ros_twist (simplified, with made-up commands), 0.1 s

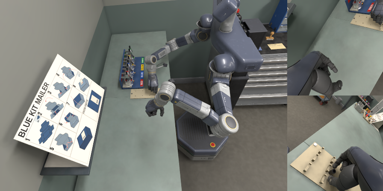R 436 15 26, 0 0 -100, -9 100 0, 11, tips 15 28 124, 15 65 125, 7 44 74, -10 41 66, -22 40 60. L 419 373 241, -24 11 -96, -88 40 26, 12, tips 15 -27 124, 15 -65 125, 7 -43 74, -10 -40 66, -22 -39 60. Base. Camera 408 928 1074, 9 -64 -77, -100 -3 -9

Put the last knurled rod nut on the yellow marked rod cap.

right_twist: {linear: {x: 0.000, y: 0.000, z: 0.000}, angular: {x: 0.00, y: 0.00, z: 0.00}}
right_gripper: {position: 0.004}
right_thumb: {thumb_x: 0.001, thumb_y: 0.030, thumb_z: 0.000}
right_index: {index_x: 0.000, index_y: -0.022, index_z: 0.000}
right_middle: {middle_x: 0.000, middle_y: 0.000, middle_z: 0.000}
right_ring: {ring_x: 0.000, ring_y: 0.000, ring_z: 0.000}
right_little: {little_x: 0.000, little_y: 0.000, little_z: 0.000}
left_twist: {linear: {x: 0.000, y: 0.000, z: 0.000}, angular: {x: 0.00, y: 0.00, z: 0.00}}
left_gripper: {position: 0.012}
left_thumb: {thumb_x: 0.000, thumb_y: 0.000, thumb_z: 0.000}
left_index: {index_x: 0.000, index_y: 0.000, index_z: 0.000}
left_middle: {middle_x: 0.000, middle_y: 0.000, middle_z: 0.000}
left_ring: {ring_x: 0.000, ring_y: 0.000, ring_z: 0.000}
left_little: {little_x: 0.000, little_y: 0.000, little_z: 0.000}
cmd_vel: {linear: {x: 0.000, y: 0.000}, angular: {z: 0.00}}
